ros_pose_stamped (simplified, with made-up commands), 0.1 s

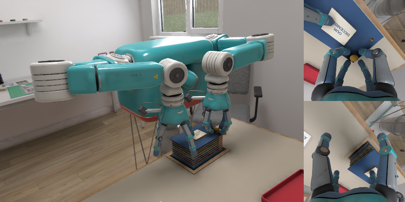R 347 -266 950, 0 0 -100, -1 100 0, 126, tips 0 -73 123, 72 0 123, 0 73 123, -72 0 123. L 376 -110 950, 1 0 -100, -100 5 -1, 31, tips 0 23 123, 22 0 123, 0 -22 123, -22 0 124. Base. Camera 780 -653 1308, -76 55 -36, 61 79 -8
right_pose: {position: {x: 0.3470, y: -0.2661, z: 0.9501}, orientation: {x: -0.006, y: 1.000, z: 0.002, w: 0.002}}
right_gripper: {position: 0.1261}
right_thumb: {thumb_x: 0.0000, thumb_y: -0.0728, thumb_z: 0.1231}
right_index: {index_x: 0.0724, index_y: 0.0000, index_z: 0.1233}
right_middle: {middle_x: 0.0000, middle_y: 0.0727, middle_z: 0.1232}
right_ring: {ring_x: -0.0724, ring_y: 0.0000, ring_z: 0.1233}
left_pose: {position: {x: 0.3755, y: -0.1095, z: 0.9495}, orientation: {x: -0.687, y: 0.726, z: -0.001, w: 0.003}}
left_gripper: {position: 0.0313}
left_thumb: {thumb_x: 0.0000, thumb_y: 0.0225, thumb_z: 0.1227}
left_index: {index_x: 0.0219, index_y: 0.0000, index_z: 0.1226}
left_middle: {middle_x: 0.0000, middle_y: -0.0222, middle_z: 0.1231}
left_ring: {ring_x: -0.0221, ring_y: 0.0000, ring_z: 0.1235}
base: {forward: 0.0000, left: 0.0000, turn_left: 0.000}

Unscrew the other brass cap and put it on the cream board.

right_pose: {position: {x: 0.3471, y: -0.2661, z: 0.9488}, orientation: {x: -0.006, y: 1.000, z: -0.002, w: 0.001}}
right_gripper: {position: 0.1257}
right_thumb: {thumb_x: 0.0000, thumb_y: -0.0725, thumb_z: 0.1232}
right_middle: {middle_x: 0.0000, middle_y: 0.0715, middle_z: 0.1235}
left_pose: {position: {x: 0.3764, y: -0.1096, z: 0.9492}, orientation: {x: -0.499, y: 0.867, z: -0.002, w: 0.002}}
left_gripper: {position: 0.0314}
left_thumb: {thumb_x: 0.0000, thumb_y: 0.0225, thumb_z: 0.1220}
left_index: {index_x: 0.0213, index_y: 0.0000, index_z: 0.1230}
left_middle: {middle_x: 0.0000, middle_y: -0.0225, middle_z: 0.1232}
left_ring: {ring_x: -0.0220, ring_y: 0.0000, ring_z: 0.1235}
base: {forward: 0.0002, left: 0.0000, turn_left: -0.001}
